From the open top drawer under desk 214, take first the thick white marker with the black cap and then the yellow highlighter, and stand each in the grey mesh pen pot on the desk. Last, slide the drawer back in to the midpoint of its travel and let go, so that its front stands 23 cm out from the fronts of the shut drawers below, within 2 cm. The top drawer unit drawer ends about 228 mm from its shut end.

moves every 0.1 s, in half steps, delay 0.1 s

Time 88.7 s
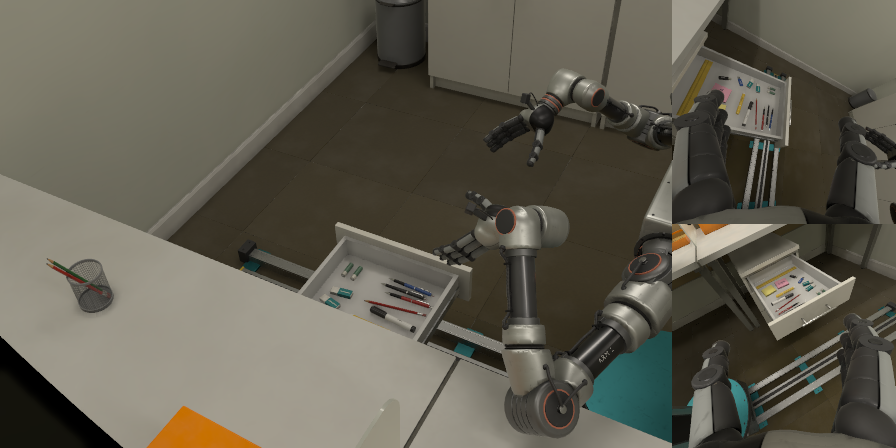C542 R591816657431546445445516582126t500425645i523574647m500574647r477574647e699841703 L544784553440551562545457578126t500576645i523426647m500426647r477426647e568799448

hold
Ri500503499r500503499
Ri500511495r500511495
Ri500517491r500517491
Ri500519489r500519489
Ri500516489r500516489
Ri500512491r500512491
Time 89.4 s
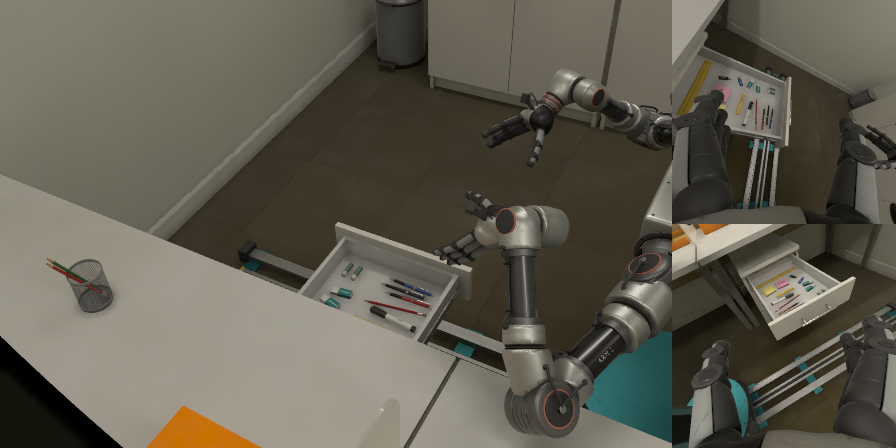C542 R591816657431546445445516582126t500425645i523592637m500574647r477592637e699841703 L544784553440551562545457578126t500576645i523426647m500426647r477426647e568799448

Ri500508493r500508493
Ri500505496r500505496
hold
R500498500 L500498500
R500490500e500490500 L500490500e500490500
R500478500e500478500 L500480500e502478500
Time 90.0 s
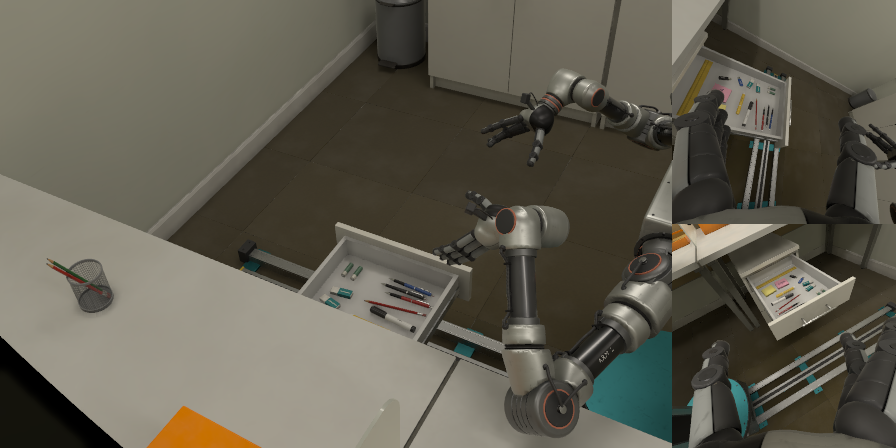C542 R591815657431546445445516582126t500424645i523603629m500574647r477603629e699840703 L544783553440551562545457578126t500576645i523426647m500426647r477426647e568799448

R500468500e500468500 L500470500e502468498
R500462500e500462500 L500460500e498462502
R500454500e498456500 L500452500e495460507
R500446500e496452502 L500446500e491458509
R500452500e498454502 L500452500e494458505
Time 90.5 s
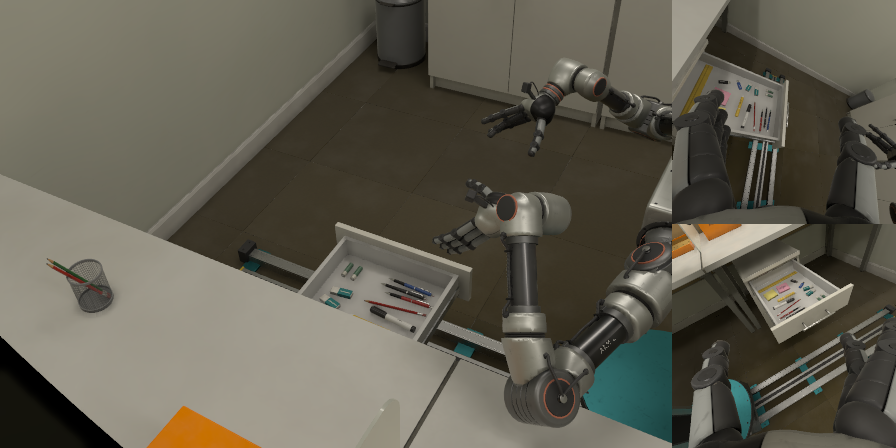C542 R591806657431546445445516582126t500424645i523603629m500574647r477603629e698832703 L544774553440551562545457578126t500576645i523426647m500426647r477426647e568791449

R500460500e500458500 L500460500e500458500
R500460500e500460500 L500460502e502458498
R500458500e500460500 L500458500e498458502
R500460500e500460500 L500460500e500460500
R500460500e500460500 L500462500e500460500
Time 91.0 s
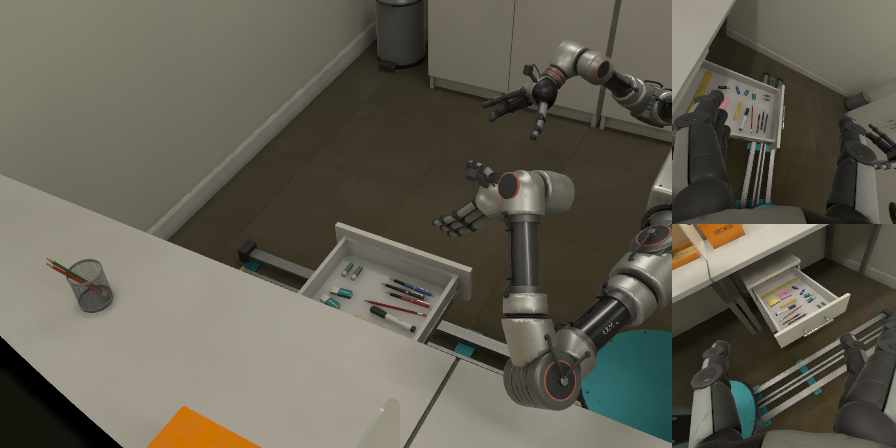C542 R591794657431546445445516582126t500424645i523603629m500574647r477603629e698820703 L544762553440551562545457578126t500576645i523426647m500426647r477426647e567779450

R500462500e500460500 L500462500e500460500
R500462500e502462500 L500462500e502460498
R500460500e500460500 L500460500e500460500
R500462500e500462500 L502462500e500460500
R500464500e502464500 L500464500e502462500
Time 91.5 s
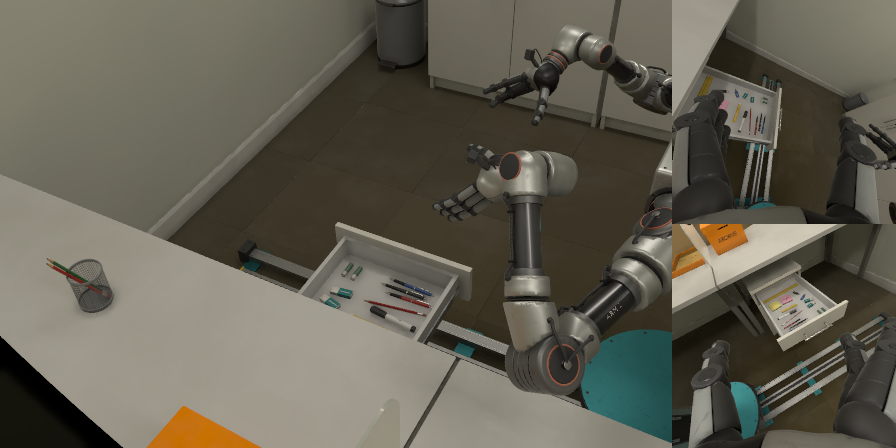C542 R591782657431546445445516582126t500424645i523603629m500574647r477603629e698806703 L544750553440551562545457578126t500576645i523426647m500426647r477426647e567766450

R500462500e502462500 L500462500e500462500
R500460500e500460500 L500460500e500460500
R500460500e500460500 L500460500e498460500
R500460500e500460500 L500460500e498460502
R500460500e500460500 L500460500e500460500
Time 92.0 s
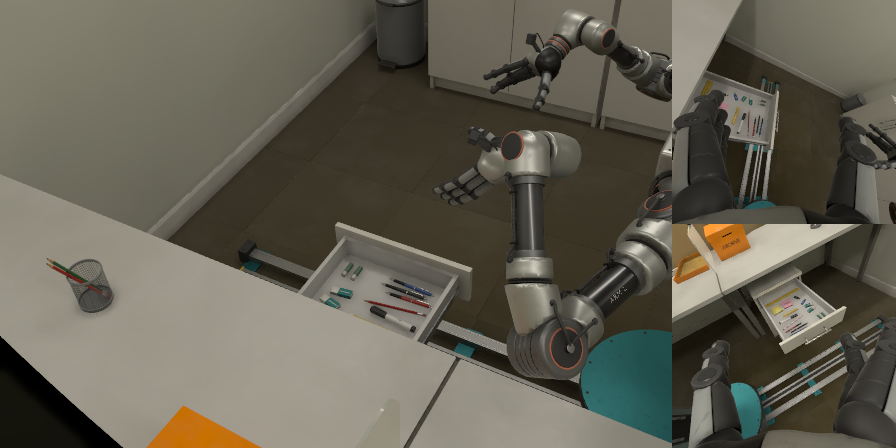C542 R591772657431546445445516582126t500424645i523603629m500574647r477603629e698798703 L544740553440551562545457578126t500576645i523426647m500426647r477426647e567758450

R500462500e500462500 L500462500e502460498
R500464500e500464498 L500464500e502462498
R500466500e504464498 L500466500e504460496
R500474500e506466497 L500474500e509458489
R500484500e504478498 L500482500e507472491
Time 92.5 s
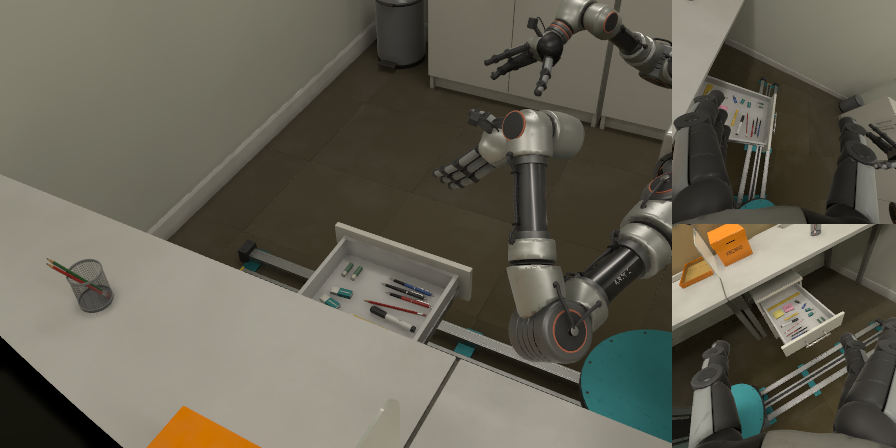C542 R591762657431546445445516582126t500424645i523603629m500574647r477603629e698787703 L544730553440551562545457578126t500576645i523426647m500426647r477426647e567747449

R500492500
hold
hold
hold
hold
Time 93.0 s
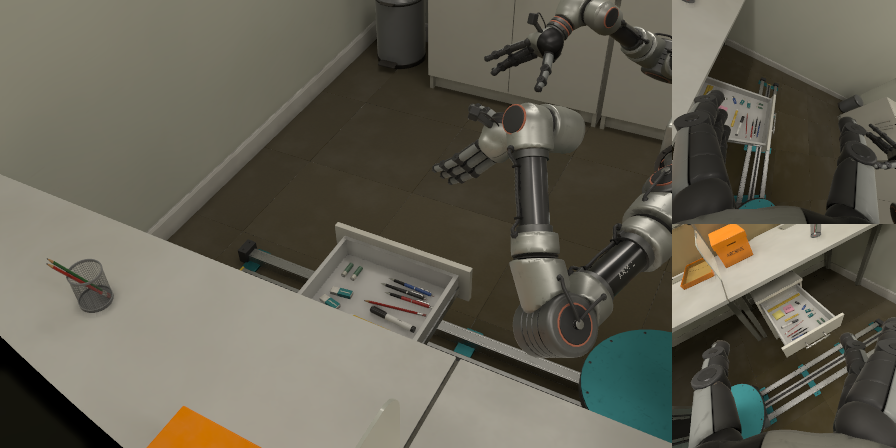C542 R591760657431546445445516582126t500424645i523603629m500574647r477603629e699785703 L544728553440551562545457578126t500576645i523426647m500426647r477426647e568743448

R503510488502498500500t500505500m500495500
R508524473504494500500t500511500m500489500
R512540457508488497500t500511500m500489500
R515554442512484497500t500510499m500489499
R518562430512482499500t500508499m500489499
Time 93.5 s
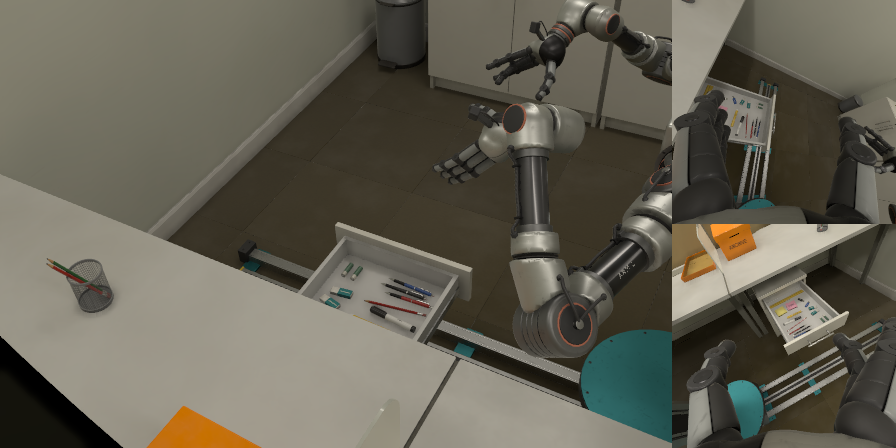C542 R592765651434549443441514580112t500434646i523603629m500564647r477603629e699787701 L544728553440551562545457578126t500576645i523426647m500426647r477426647e568743448

R519568424514482497500t500507500m500489500
R519570424514480497500t500506500m500488500
R521572424514480497500t500507500m500487500
R521572422514480497500t500508500m500488500
R521570422514480497500t500508500m500488500
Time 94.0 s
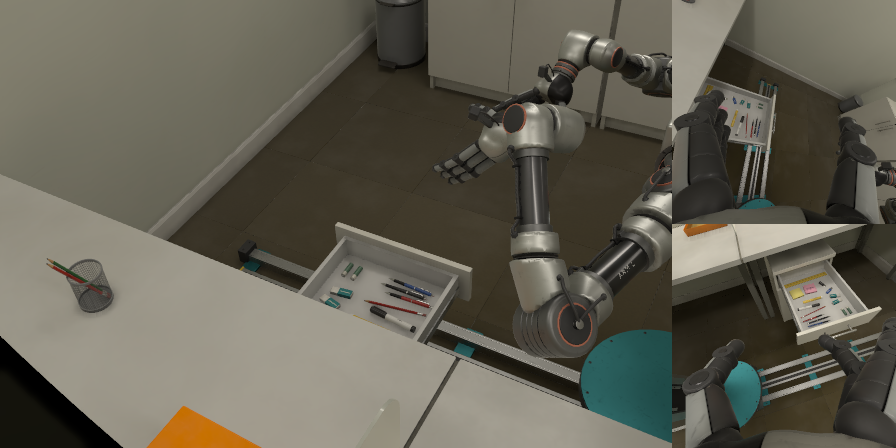C542 R598784631446558439428506569084t500444645i523603629m500546647r477603629e697794696 L544728553440551562545457578126t500576645i523426647m500426647r477426647e568743448

R519570422514480497500t500509500m500488500
R519570422516480497500t500509500m500488500
R519570424516482497500t500510500m500488500
R521570424514482497500t500509500m500488500
R521570422514480497500t500510500m500495500
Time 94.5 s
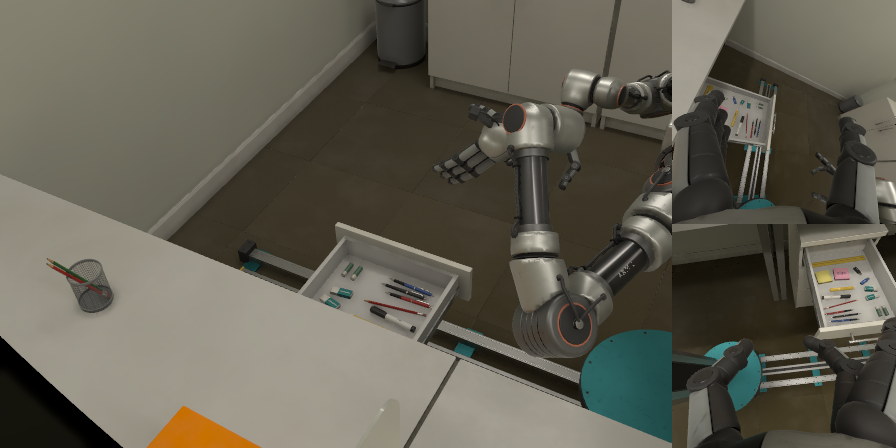C542 R604806607460568439416499554052t500457645i523603629m500526647r477603629e690806684 L544728553440551562545457578126t500576645i523426647m500426647r477426647e568743448

R519570422514480497500t500511500m500495500
R519570422514480497500t500512500m500497500
R521570422514480497500t500512499m500497500
R521570422514480497500t500510500m500499500
R521570424514482497500t500508498i500498502m500487496r500498502
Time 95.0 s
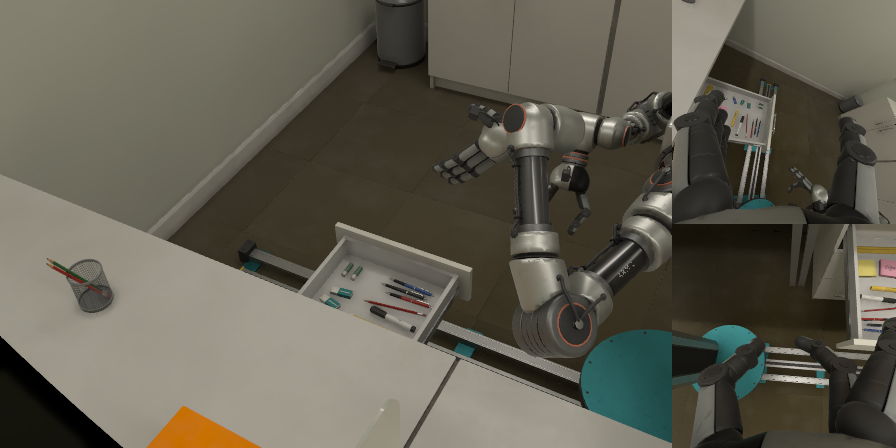C542 R609824587473576441408496538032t500470645i523603629m500520647r477603629e684813673 L544728553440551562545457578126t500576645i523426647m500426647r477426647e568743448

R518564430514484499500t500502500i500500501m500499500r500500501
R516556438512484499500t500502500m500500501
R512542453508488499500t500511497i500498501m500489496r500498501
R507526469506494499500t500502500i500500499m500503500r500500499
R505512485t500501501i500503498m500505501r500503498
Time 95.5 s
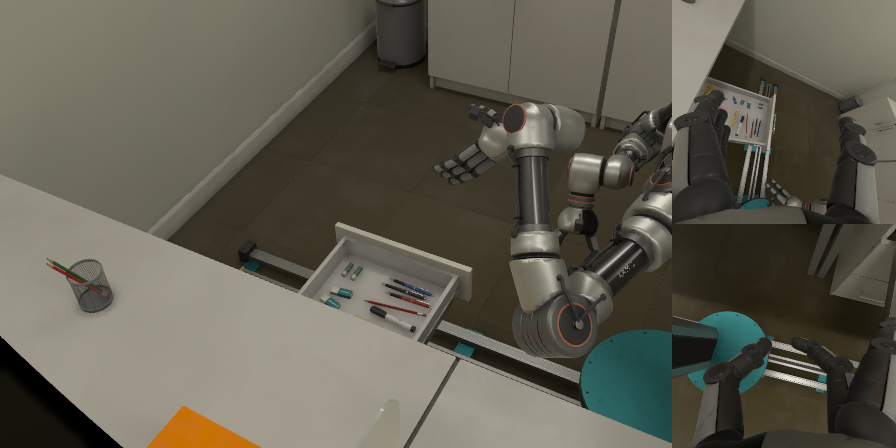C542 R613840570483583447403494523018t500478644i523601631m500514646r477601631e678818660 L544728553440551562545457578126t500576645i523426647m500426647r477426647e568743448

R502504496500498500500i500504496r500504496
R500500500
hold
hold
B502500502
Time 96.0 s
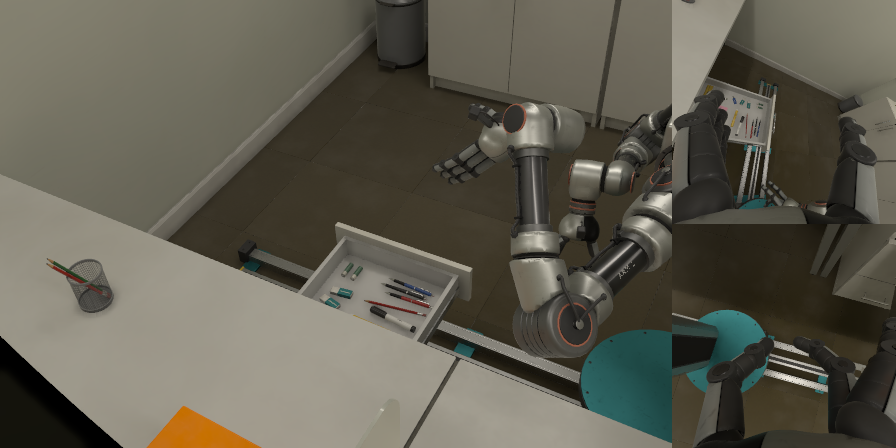C542 R614842568484584448402494521022t500479645i523602629m500518646r477602629e678819659 L544728553440551562545457578126t500576645i523426647m500426647r477426647e568743448

B506500506
B511500511
B516500516
B520500520
B524500524
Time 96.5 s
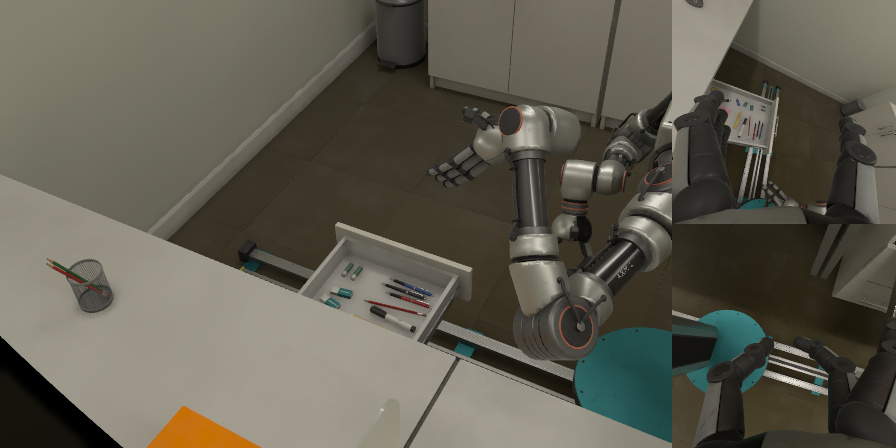C542 R608842568486584447402494516022t500479645i523603629m500519646r477603629e667819662 L538728550438551559541457580126t500576645i523426647m500426647r477426647e568743446

B528500529
B533499533
B538497536
B542495540
B546494543
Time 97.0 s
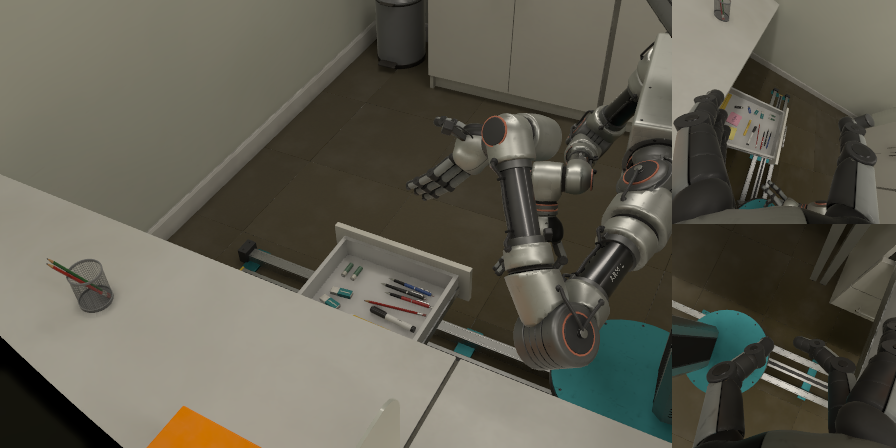C542 R593842568492584446400494505022t500479645i523603629m500519646r477603629e645819667 L526727542431551552532457584126t500576645i523426647m500426647r477426647e567743443

B550493546
B554490549
B557487552
B560484555
B562480557
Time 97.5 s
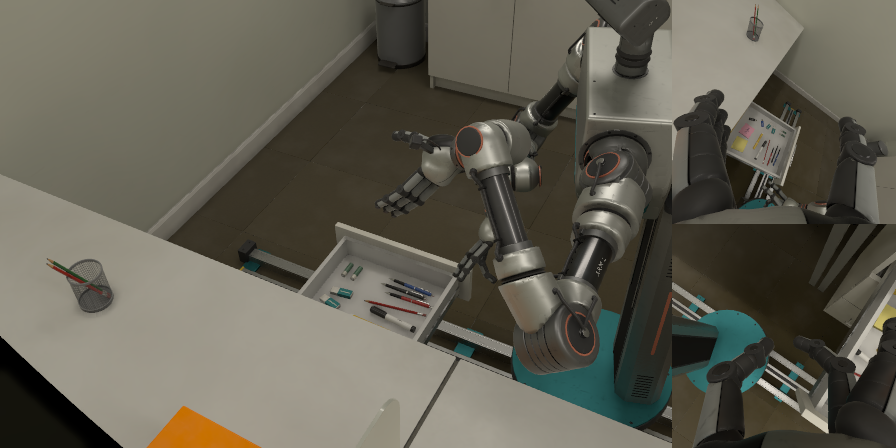C542 R569842570503584445401494486022t500479645i523603629m500519646r477603629e603819676 L508728532423551538515457589126t500576645i523426647m500426647r477426647e567743442

B563477558
B564473559
B565469560
B565467561
B563463562
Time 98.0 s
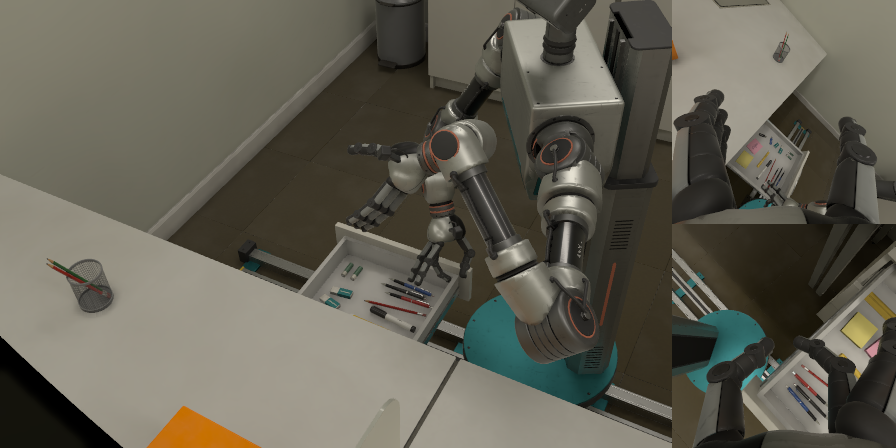C542 R542842574515584447407494464022t500479645i523603629m500519646r477603629e551819685 L491727524416551520495457590126t500576645i523426647m500426647r477426647e569743448

B561459562
B559458561
B556456561
B552453560
B549452559
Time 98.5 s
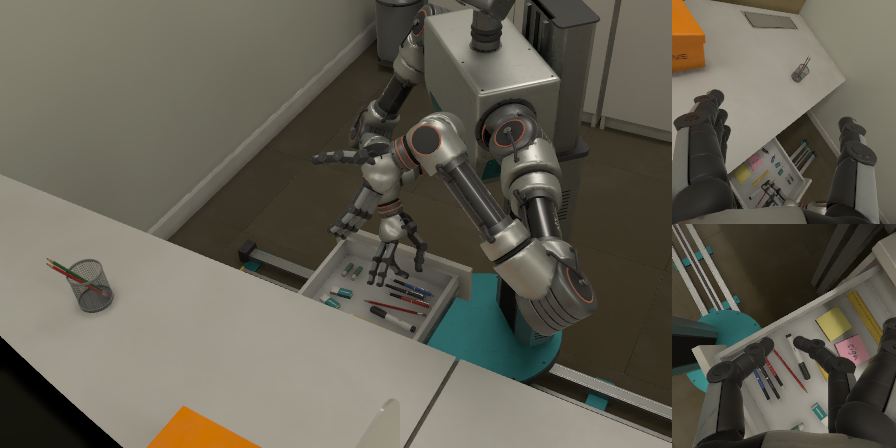C542 R517842580527584452418494444022t500479645i523603629m500519646r477603629e499819689 L479728519414551499474457586126t500576645i523426647m500426647r477426647e572743463

B546453557
B541453555
B536453552
B532455550
B529457547
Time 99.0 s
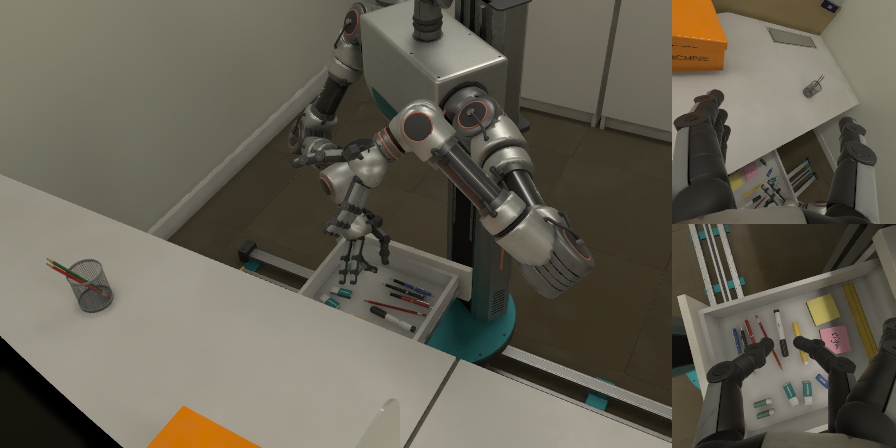C542 R496842588537584460433494426022t500479645i523603629m500519646r477603629e450819689 L474727520416551480455457578126t500576645i523426647m500426647r477426647e577743488

B525460544
B521463541
B518466537
B515469533
B512472530
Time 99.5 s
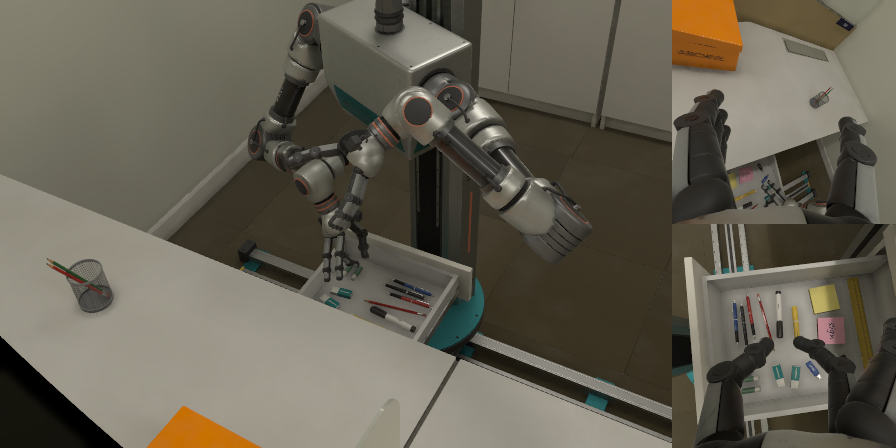C542 R487842593542584465444494418022t500479645i523603629m500519646r477603629e428819687 L474728523420551468444457571126t500576645i523426647m500426647r477426647e580743504

R500500500 B510477526
B508481521
B505485516
B504489512
B503493508
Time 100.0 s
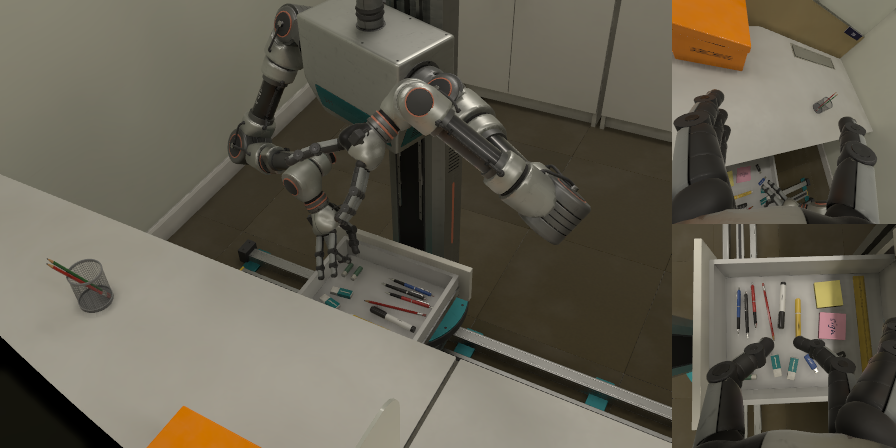C542 R482842597545584469451494413022t500479645i523603629m500519646r477603629e413819685 L475727525423551461438457566126t500576645i523426647m500426647r477426647e582743518

hold
hold
hold
hold
hold
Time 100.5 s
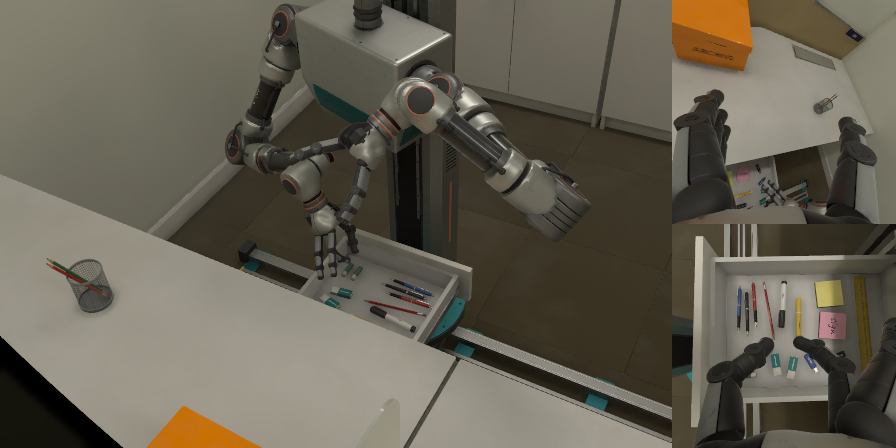C542 R481842597545584469452494413022t500479645i523603629m500519646r477603629e413819684 L475728525423551461438457565126t500576645i523426647m500426647r477426647e583743518

R502512498
R506528497
R510546495500502500500
R511560493500504500500
R513574491
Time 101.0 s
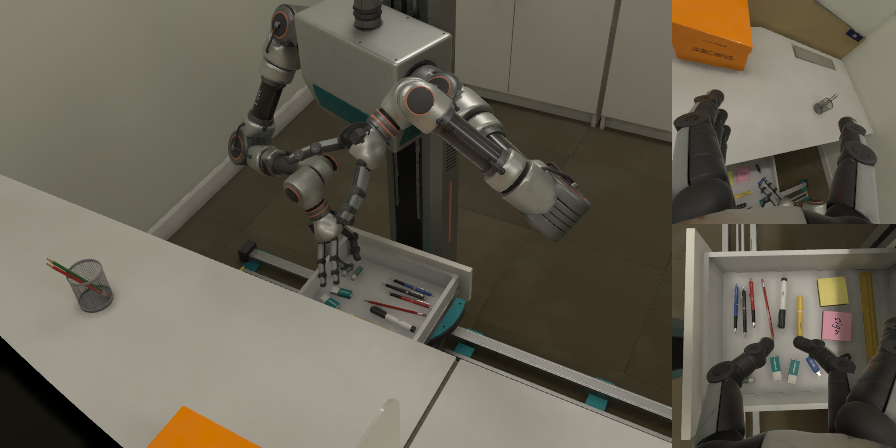C542 R483851595545584469451495413022t500479645i523603629m500519646r477603629e416821686 L475728525423551461438457565126t500576645i523426647m500426647r477426647e583743518

R515582491500502500500
R513576493500504500500
R512566495
R510548495
R506530495
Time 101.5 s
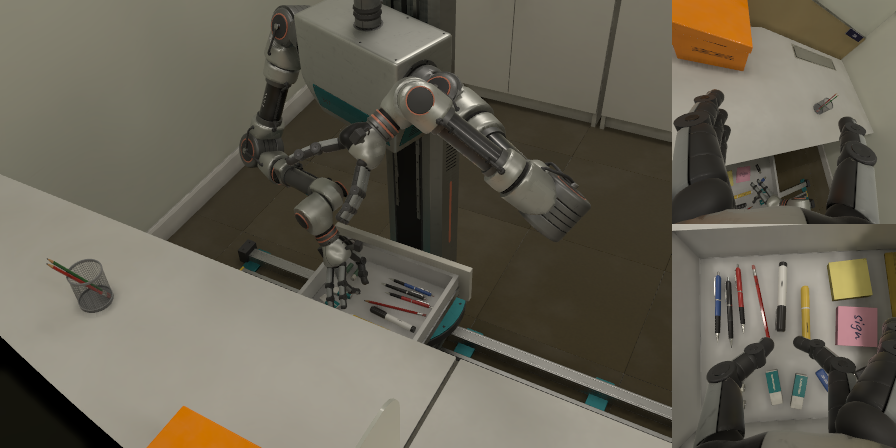C542 R486869594545584469449495414022t500479645i523603629m500519646r477603629e422823688 L475728525423551461438457565126t500576645i523426647m500426647r477426647e582743518

R502514498500502500500
hold
hold
R509512493
R521526486e517504484
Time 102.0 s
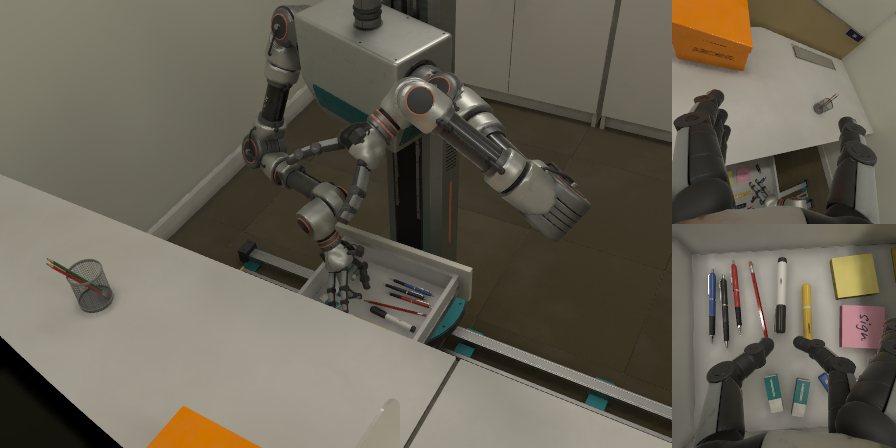C542 R488873592545584468449495414022t500479645i523603629m500519646r477603629e424824687 L475728525423551461438457565126t500576645i523426647m500426647r477426647e583743518

R532540479498502502500e530506477
R538548472
R530546479
R517540488
R507534493
